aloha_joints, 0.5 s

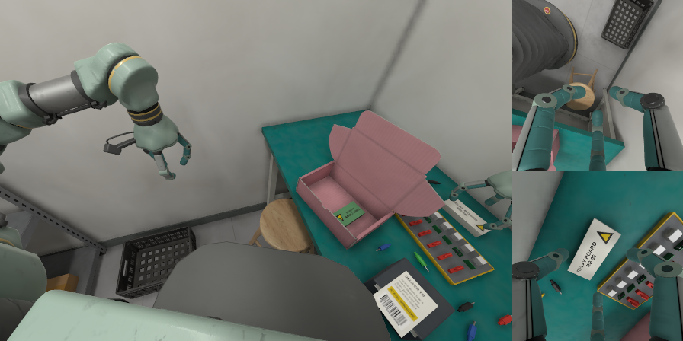R joints 89 68 -100 65 123 -95 -94, 482 -586 871, 0 0 -100, -49 87 0, 95, tips 0 -56 147, 48 28 147, -48 28 147. L joints 92 59 -81 121 -126 122 99, 408 283 989, 0 0 -100, 20 98 0, 41, tips 0 29 146, 25 -14 146, -24 -14 146. Torso joints 343. Base. Head 9 49. Camera 102 11 1374, 64 10 -76, 15 -99 0
[1.610, 1.030, -1.410, 2.120, -2.192, 2.137, 1.736, 0.29, 0.000, 0.029, 0.146, 0.025, -0.014, 0.146, -0.024, -0.014, 0.146, 1.550, 1.180, -1.751, 1.140, 2.146, -1.656, -1.633, 0.67, 0.000, -0.056, 0.147, 0.048, 0.028, 0.147, -0.048, 0.028, 0.147, 0.343, 0.000, 0.000, 0.000, 0.151, 0.862]

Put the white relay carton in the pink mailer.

[1.610, 1.030, -1.410, 2.121, -2.192, 2.137, 1.736, 0.29, 0.000, 0.029, 0.147, 0.025, -0.015, 0.146, -0.025, -0.014, 0.146, 1.407, 1.140, -1.730, 1.060, 2.102, -1.505, -1.745, 0.67, 0.000, -0.056, 0.147, 0.049, 0.028, 0.147, -0.048, 0.028, 0.147, 0.343, 0.000, 0.000, 0.000, 0.151, 0.862]
